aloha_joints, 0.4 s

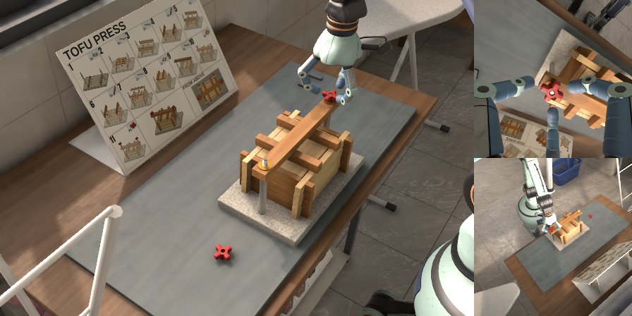R joints 17 -2 115 4 57 -109, 350 -105 182, -1 1 -100, 0 100 1, 51, tips 0 -38 141, 27 15 134, -27 15 134. Torso joints 181. Base. Camera -28 767 848, 43 -60 -68, -81 -59 1
[0.302, -0.031, 2.000, 0.073, 1.002, -1.909, 0.36, 0.000, -0.038, 0.141, 0.027, 0.015, 0.134, -0.027, 0.015, 0.134, 0.181, 0.000, 0.000, 0.000]

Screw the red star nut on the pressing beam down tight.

[0.301, -0.013, 2.017, 0.072, 0.962, -1.910, 0.33, 0.000, -0.033, 0.135, 0.028, 0.016, 0.132, -0.027, 0.016, 0.132, 0.181, 0.000, 0.000, 0.000]
